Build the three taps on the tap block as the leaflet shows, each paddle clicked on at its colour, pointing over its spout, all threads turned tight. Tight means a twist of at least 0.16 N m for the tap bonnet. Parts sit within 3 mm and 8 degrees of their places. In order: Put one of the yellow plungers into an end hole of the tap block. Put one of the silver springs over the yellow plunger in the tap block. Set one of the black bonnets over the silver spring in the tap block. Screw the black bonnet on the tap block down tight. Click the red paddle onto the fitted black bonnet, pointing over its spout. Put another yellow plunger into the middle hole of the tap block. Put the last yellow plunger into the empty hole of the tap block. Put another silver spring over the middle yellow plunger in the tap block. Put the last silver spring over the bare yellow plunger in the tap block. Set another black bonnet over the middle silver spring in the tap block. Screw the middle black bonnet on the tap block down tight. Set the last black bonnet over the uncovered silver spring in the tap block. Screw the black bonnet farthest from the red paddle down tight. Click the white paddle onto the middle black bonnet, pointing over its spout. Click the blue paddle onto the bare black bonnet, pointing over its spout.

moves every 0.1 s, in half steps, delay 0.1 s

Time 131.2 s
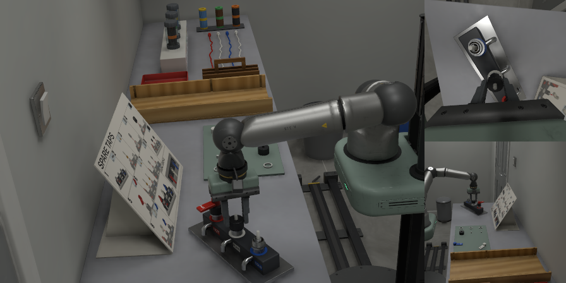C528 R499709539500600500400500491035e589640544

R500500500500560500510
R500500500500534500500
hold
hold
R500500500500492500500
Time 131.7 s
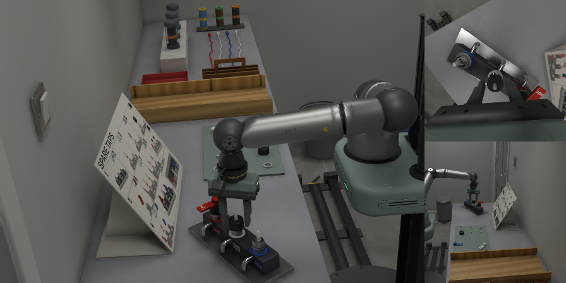C528 R499709539500600500404500530045e589644542

R500500500500454500500e498494502
R500500500500414500500
R500500500500398500500
R500500500500396500500
R500500500500396500500e495476513
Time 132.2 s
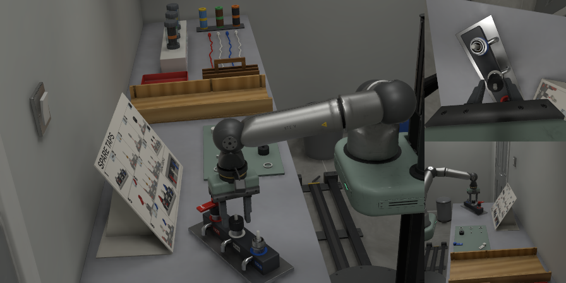C528 R499709539500600500406500466045e588640544

R500500500500396500500
R500500500500394500500
R498498500500394502500
R500500500500396500500
R502500500500396500500e491474516
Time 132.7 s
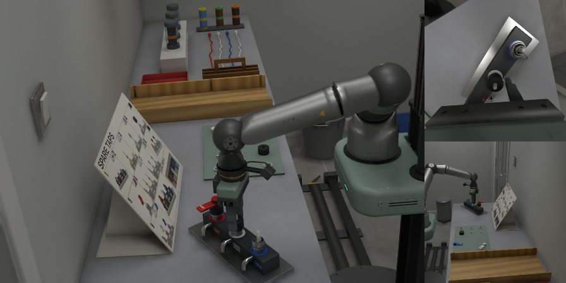C528 R499709539500600500479500402045e587631549

R500500500500396500500
R500500500500396500500
R498500500500394500500
R500500500500394500500
R500500500500396500500e488474523
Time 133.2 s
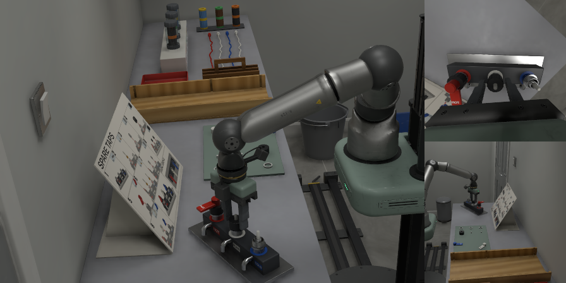C528 R499709539500600500572500431045e583623554

R500498500500396500500
R500498500500396500500
R500500500500396500500
R500500500500396498500e482478524
R500500500500398498500
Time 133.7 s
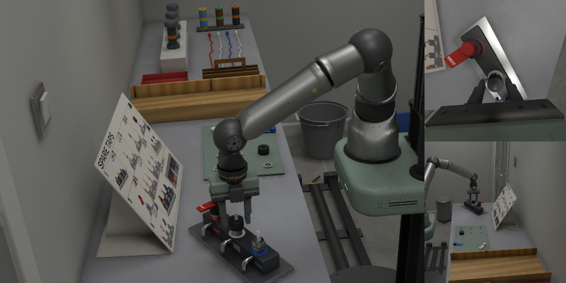C528 R499709539500600500597500524045e579616562

R500500500500410500500
R500500500500426500500
R500500500500458500500
R500500500
R500500502500498500500
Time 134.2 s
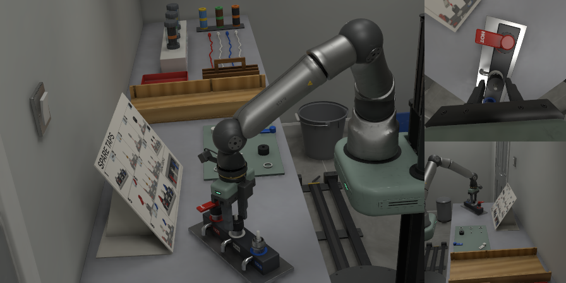C528 R499709539500600500563500578045e575611567

R500500500500500500460
R500500500500502500460
R500500500500500500463
hold
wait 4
R500500500500544500500
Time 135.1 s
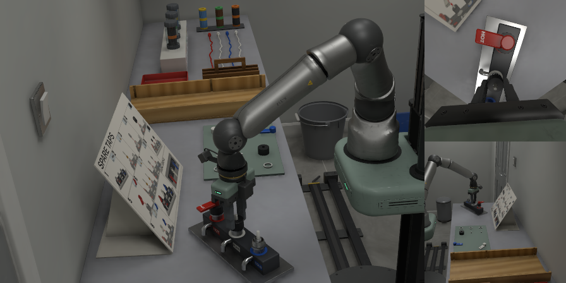C528 R499709539500600500562500578034e575611567

R500500500500586500500e518520476
R500500500500598500500
R500500500500598500500
R500500500500598500500
R500500500500598500500e519526472
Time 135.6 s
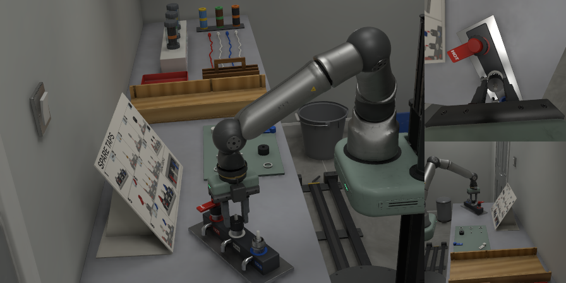C528 R499709539500600500598500519034e579616562

R500500500500598500500
R500500500500598500500
R500500500500598500500
R500500500500598500500
R500500500500598500500
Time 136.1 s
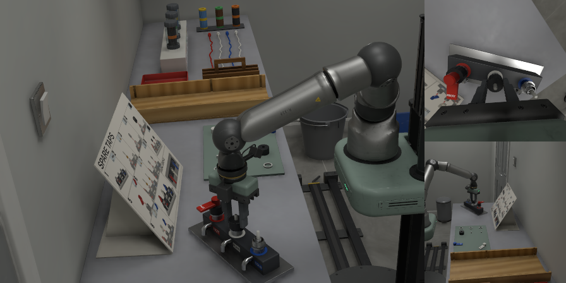C528 R499709539500600500573500431034e583623555

R500500500500600500500e515532474
R500500500500600500500
R500500500500598500500
R500500500502598500500
R500500500502598500500
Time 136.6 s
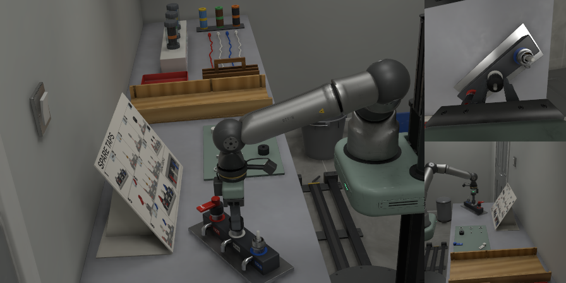C528 R499709539500600500486500401034e586630549

R500500500500598500500e509532482
R500500500500598500500
R500500500502598500500
R500500500500600500500
R500500500500598500500
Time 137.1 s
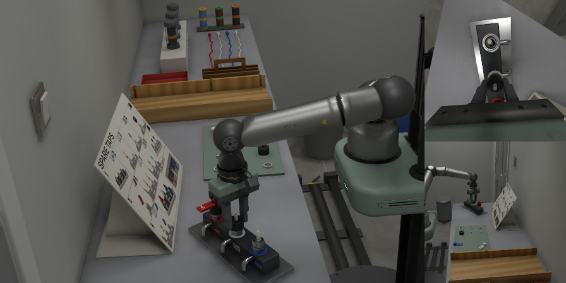C528 R499709539500600500411500454034e588638545

R500500500500594500500e502530487
R500500500500578500500
R500500500500558500500
R500500500500552500500
R500500500500552500500
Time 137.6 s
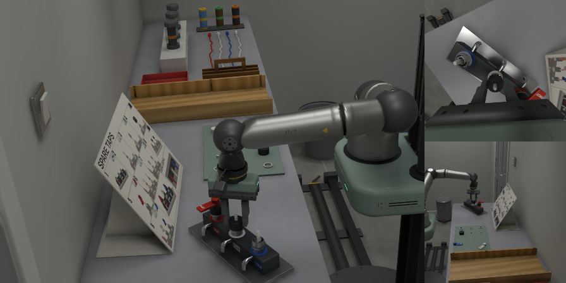C528 R499710539500600500404500529035e589644542

R500500502500552500500
R500500502500548500500
R500500500500530500500
hold
hold
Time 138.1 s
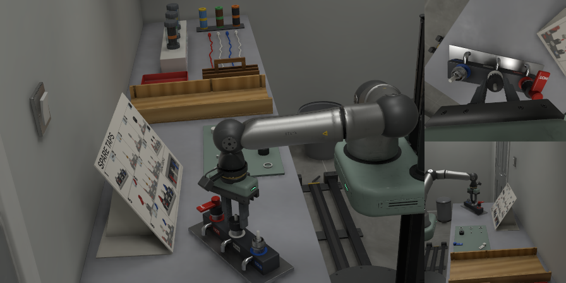C528 R499709539500600500424500564036e589647541

R500500500500502500511
hold
hold
hold
hold
hold
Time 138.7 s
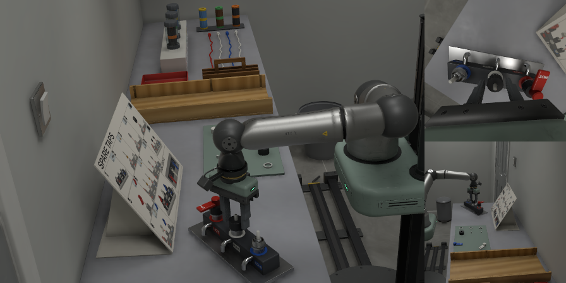C528 R499709539500600500424500565046e589647541

R500482502e500498500
R502464512500498500504
R510468551500490500500
R521484594500484500500
R526498617500480500500
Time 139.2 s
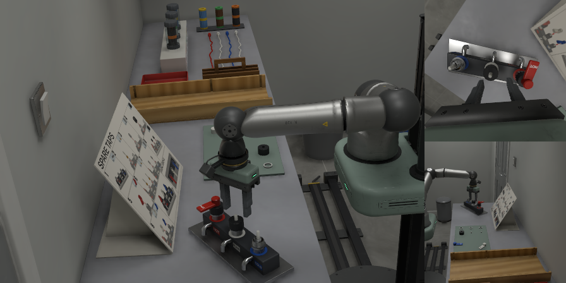C528 R500704547500600500421500562050e590643542

R527508623500478500500e506474511
R527512623502478500500e496478511
R528512625502478500500e489474515
R528514625502478500500e479470519
R528514625502478500500e470468523
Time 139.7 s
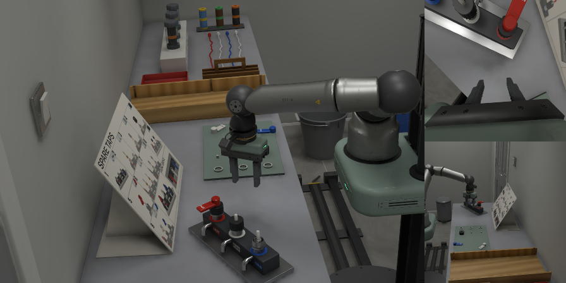C528 R508706581500600499410500544050e591635546

R526512625502478500500e461468526
R526512625502478500500e451466530
R528512625502478500500e442466536
R528514625500480500500e436464544
R527514623500480500500e430464555
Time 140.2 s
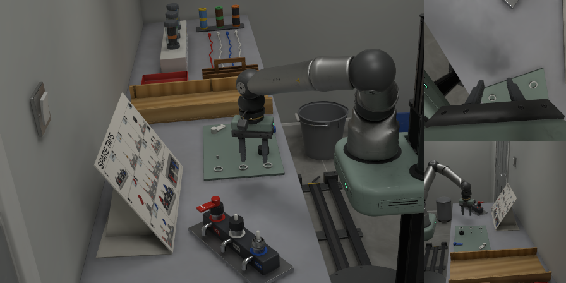C528 R515710615500600500403500524050e579625554

R527512623502478500500e427466562
R524512618502478500500
R523514610502478500500
R520518590502482500500
R514520569502490500500
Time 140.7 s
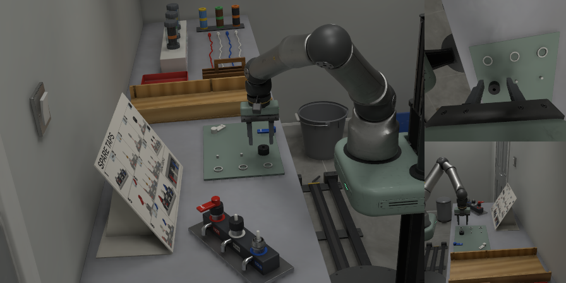C528 R522714648500600500400500504050e559615573

R508520541502496500500
R504518518500498500500
R501512504
hold
hold
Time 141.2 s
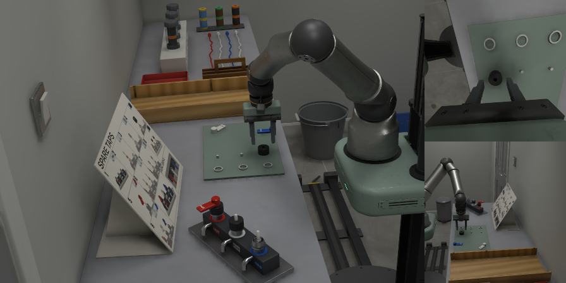C528 R524718655500600500400500500050e550614582

R500500500
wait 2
R500516500
R500530500
R500530502
R500524500
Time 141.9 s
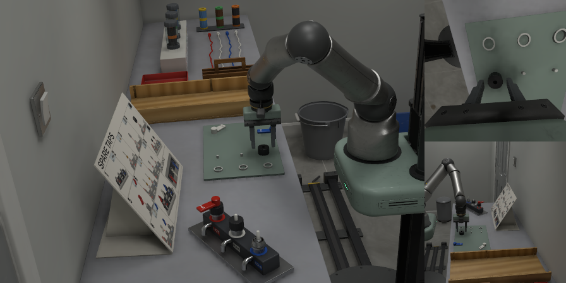C528 R524723655500600500400500500050e548615583

R500514500
hold
hold
R500500500500500500477
hold
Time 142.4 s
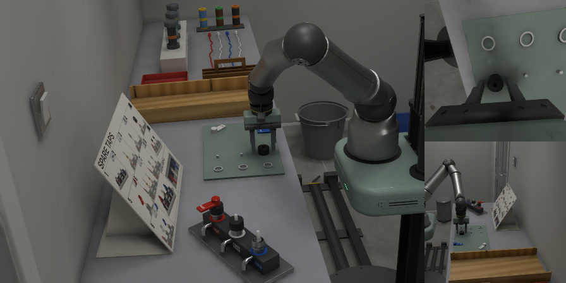C528 R524725655500600500400500500048e546616583

hold
hold
R500500500500500500492
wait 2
R500482498
R500464492500498500500e527490482
R497460468500488500500
R493464438500478500500
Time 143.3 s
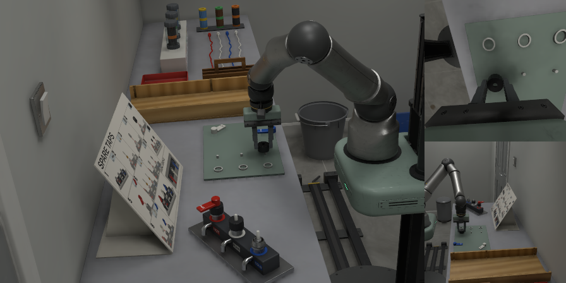C528 R524721655500600500400500500034e549615582

R490470410500468500500
R488478392500462500500
R488480384500458500500e593498448
R488480380500458500500
R488482380498458500500
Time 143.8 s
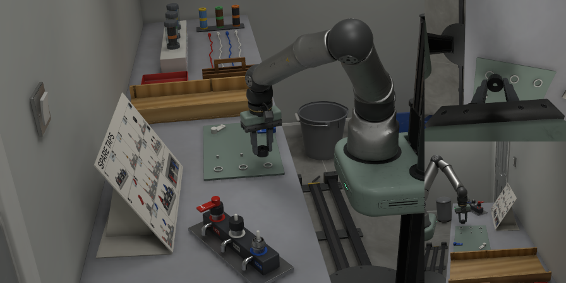C528 R521713629500600501405500469034e573612568

R488482382498458500500
R486480382498458500500
R488480380500458498500
R488480382500458500500
R488482382498458500500e537508490
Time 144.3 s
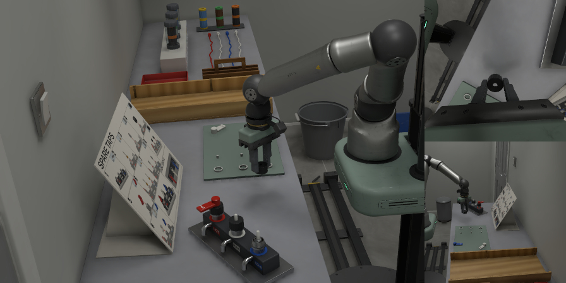C528 R518707596500600501426501433034e593612562

R488482382498458500500e527510490
R486480382498458500500e517508492
R486480382498458500500
R486482382500458500500
R488480382500458500500
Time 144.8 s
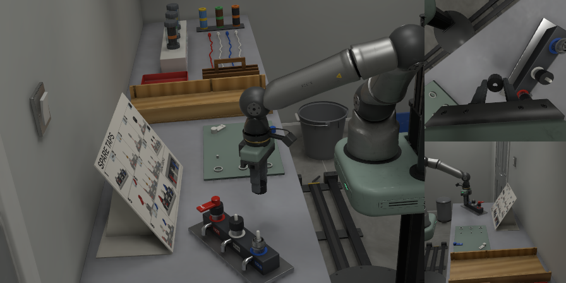C528 R515702563500600500459500409034e600615559

R488480382498458500500
R488482390498460498500
R490486400498462498500
R489492417498468500500e480524484
R493496434498476500500
